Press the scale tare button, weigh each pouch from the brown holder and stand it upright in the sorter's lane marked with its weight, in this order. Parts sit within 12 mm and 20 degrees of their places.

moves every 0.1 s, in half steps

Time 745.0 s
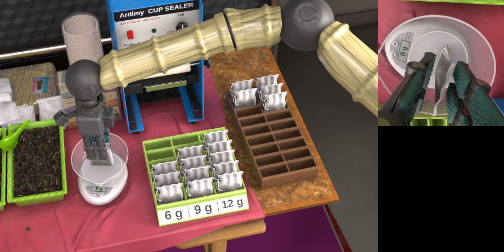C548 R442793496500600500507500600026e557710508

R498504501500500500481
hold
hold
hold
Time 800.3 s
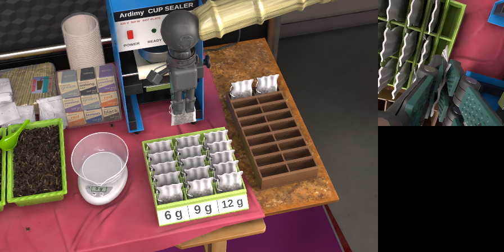C548 R494775514500600500478500598007e607697533

hold
hold
R497502499
R501500502
hold
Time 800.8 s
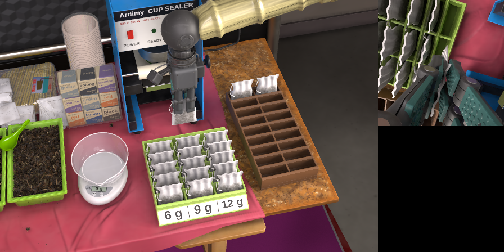C548 R494775515500600500478500598007e608697533

hold
hold
R497520499
R499540498
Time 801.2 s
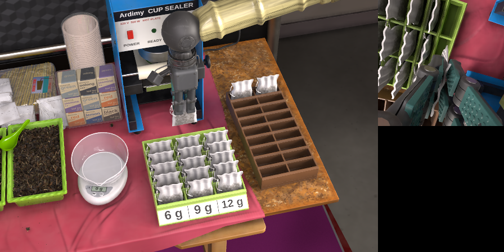C548 R495777514500600500478500598007e608698533

R497560499
R496566500
R497564499
R498558501
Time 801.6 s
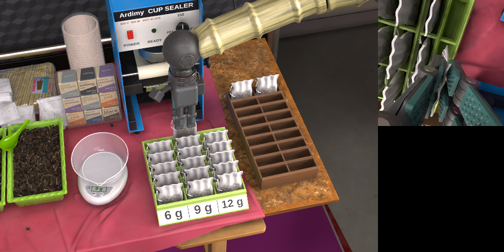C548 R495790514500600500478500598007e606702535

R498552501
R497550499
R497540499
R497528499
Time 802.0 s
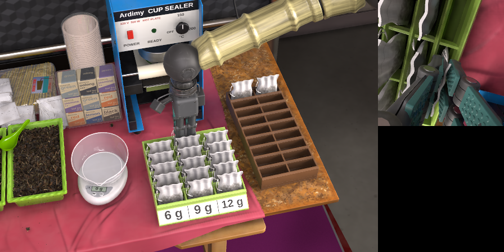C548 R495799514500600500479500598007e604706536

R497516499
hold
hold
R498502501
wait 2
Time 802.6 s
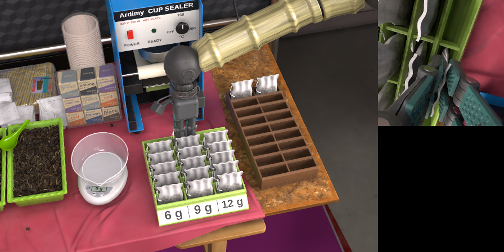C548 R495800514500600500478500598007e604707536

R497502499500500500513
hold
hold
R498504501
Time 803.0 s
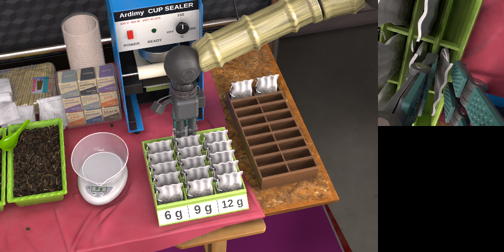C548 R495800514500600500478500598020e604706536

R498492501
R497470499
R499450498
R505440497
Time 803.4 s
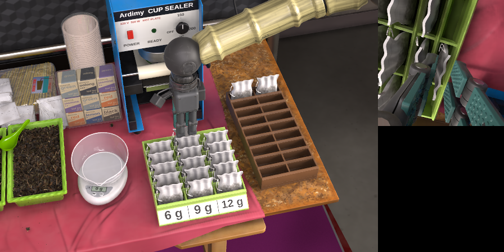C548 R495792514499600500478500598020e605704535

R520448499501500502500e563488513
R538470499500500504500e581500522
R560490508498500505500
R581500522497498508500
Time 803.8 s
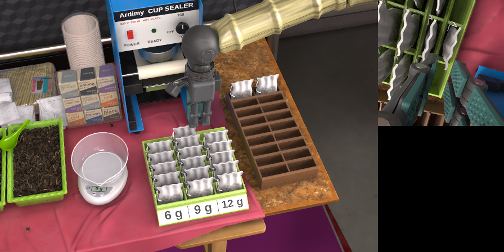C548 R505786515496600499478500598020e616703538

R593504538496498511500
R595504550496498511500
R588504559496500511500
R581504567496500511500
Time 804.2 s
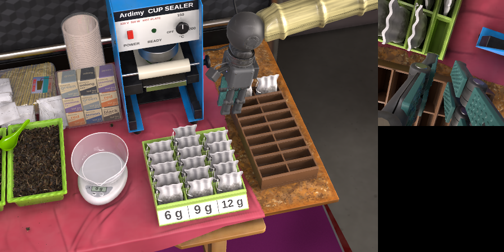C548 R525786526486599497477500597020e644710544

R575504577496498511500
R565502584496498511500
R544504583497500508500
R515502578499500507500
